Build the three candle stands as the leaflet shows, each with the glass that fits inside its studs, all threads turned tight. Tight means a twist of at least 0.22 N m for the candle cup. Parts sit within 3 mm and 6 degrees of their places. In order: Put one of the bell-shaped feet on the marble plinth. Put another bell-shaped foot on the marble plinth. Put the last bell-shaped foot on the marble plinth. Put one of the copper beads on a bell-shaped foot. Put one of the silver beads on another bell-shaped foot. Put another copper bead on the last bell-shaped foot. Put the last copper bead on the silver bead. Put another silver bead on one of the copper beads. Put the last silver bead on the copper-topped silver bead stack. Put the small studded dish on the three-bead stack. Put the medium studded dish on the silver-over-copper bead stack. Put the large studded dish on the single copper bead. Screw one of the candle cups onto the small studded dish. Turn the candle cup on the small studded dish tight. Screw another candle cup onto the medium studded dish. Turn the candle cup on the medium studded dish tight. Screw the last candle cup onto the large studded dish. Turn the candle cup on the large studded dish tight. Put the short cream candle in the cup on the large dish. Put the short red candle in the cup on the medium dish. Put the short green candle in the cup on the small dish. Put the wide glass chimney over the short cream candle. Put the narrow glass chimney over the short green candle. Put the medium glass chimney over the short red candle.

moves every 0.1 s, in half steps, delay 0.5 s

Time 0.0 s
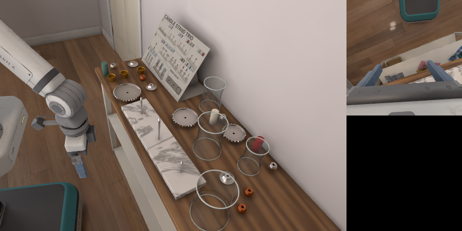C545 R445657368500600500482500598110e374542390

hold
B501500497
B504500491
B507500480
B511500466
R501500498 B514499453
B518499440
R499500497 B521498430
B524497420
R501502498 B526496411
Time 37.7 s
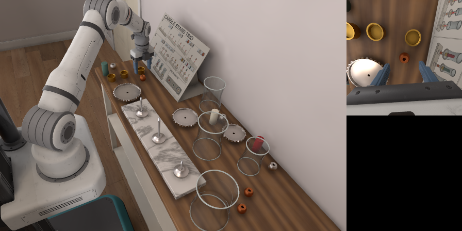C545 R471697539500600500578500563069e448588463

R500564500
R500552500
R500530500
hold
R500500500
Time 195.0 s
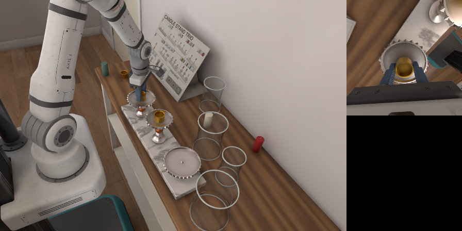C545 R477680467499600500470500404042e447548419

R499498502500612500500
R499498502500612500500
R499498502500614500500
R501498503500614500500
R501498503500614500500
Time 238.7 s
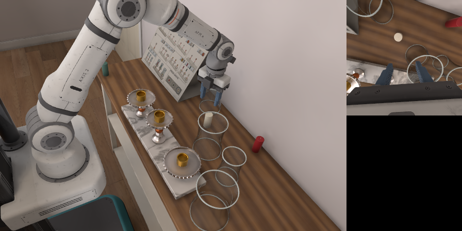C545 R546662447500600500575500434055e474556407

R500532500
hold
hold
hold
R500522500
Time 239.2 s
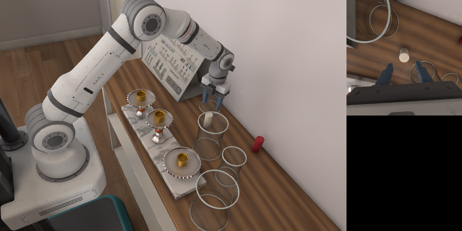C545 R552682459500600500577500436055e486570418

R500544500
R500556500
R500554500
R498550499
R498544499
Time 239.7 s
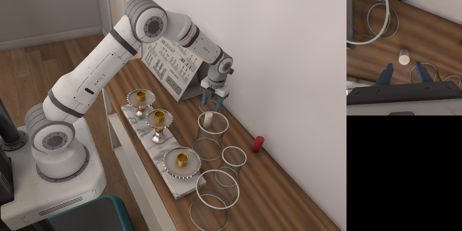C545 R552685459500600500577500436055e487571419

R500526500
hold
hold
hold
R500498500500500500474
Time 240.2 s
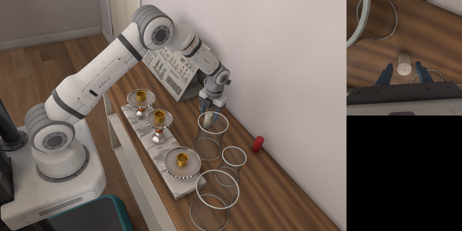C545 R551699459500600500577500436055e491578422

hold
hold
hold
hold
hold
R500496500
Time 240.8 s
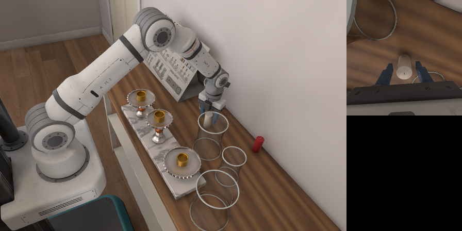C545 R551701459500600500577500436054e492580422

R500472500500500500495
R500440500
R498412499
R499396497
R499388496
R495388490
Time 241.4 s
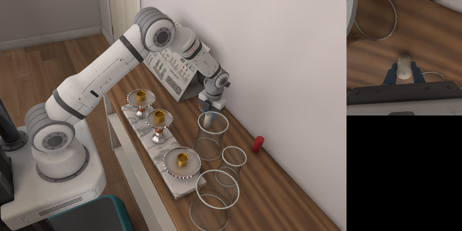C545 R551701459500600500577500436032e492580422

R488394479
R481400464
R472414441
R465432424
R459456412
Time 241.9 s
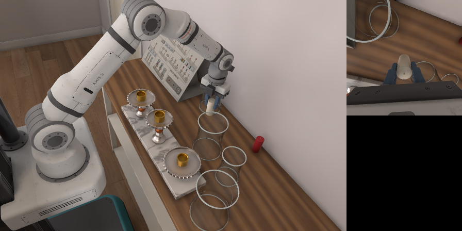C545 R551678459500600500577500436032e484568417

R454476406
R452490401
R451498398
R451504398
R453508399
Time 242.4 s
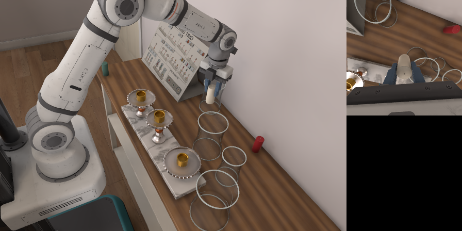C545 R546653446500600500577500436032e472554406

R454514401
R453522403
R458538409
R464554422
R475560449
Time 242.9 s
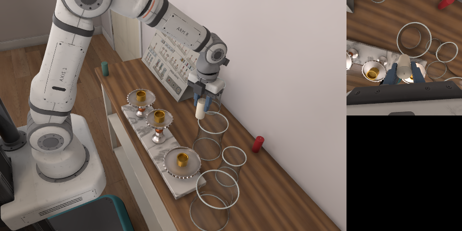C545 R533650420500600501577500436032e458544392

R488556475
R496534492
hold
hold
R500498500
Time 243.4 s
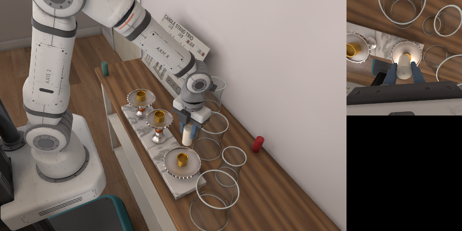C545 R522659395500600501577500436032e451540384

R500502500
R500512500
R500524500
R503526499
R501522498
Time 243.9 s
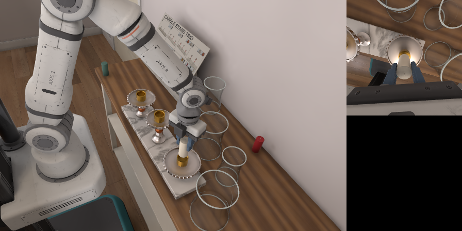C545 R520667392500600500577500436032e455542383

R500520500
R499520502
R500514500
hold
R500502500
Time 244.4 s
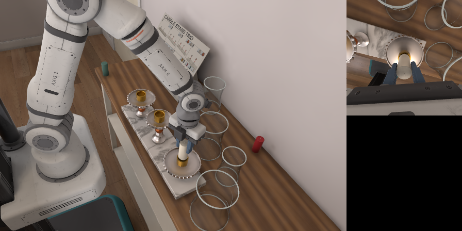C545 R520671391500600500577500436032e458543384

hold
R500502500500500500522
hold
hold
hold
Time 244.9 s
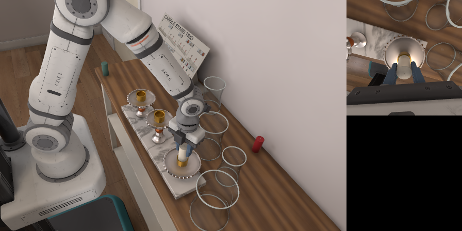C545 R520675391500600500577500436032e461544384

hold
hold
R500494500
R500472500
R502446501500498500500
R513434505500488500500
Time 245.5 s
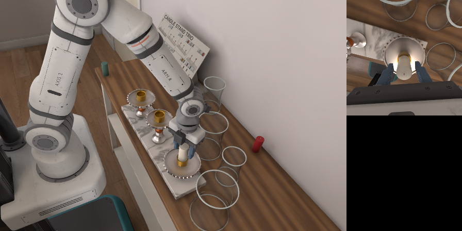C545 R520675391500600500577500436054e461544384

R530436512497472501500
R557458524497454503500
R578482531495442502500
R584500533495436502500
R578508531496432501500
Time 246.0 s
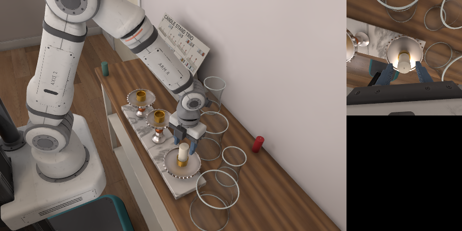C545 R521667392500600500578500438054e457542383

R570510529496432501500
R567512527496434499500
R565514525496434499500
R564514524494432498500
R561514526495432496500
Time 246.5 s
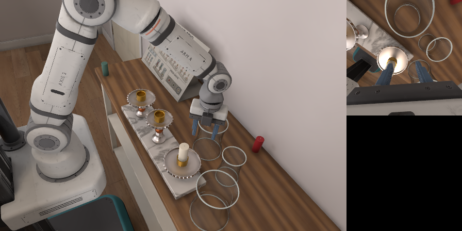C545 R538660399499600496598500481054e463545387

R561512526497434497500
R562512524497434497500
R563514526498434495500
R562514528498432495500
R563512526498432495500
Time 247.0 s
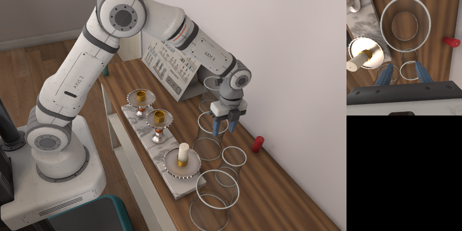C545 R556664406503600492590501543054e477554392

R565514527498434495500
R566516529500434494500
R569520533500432494500
R572526531500432494500
R575536535500434494500
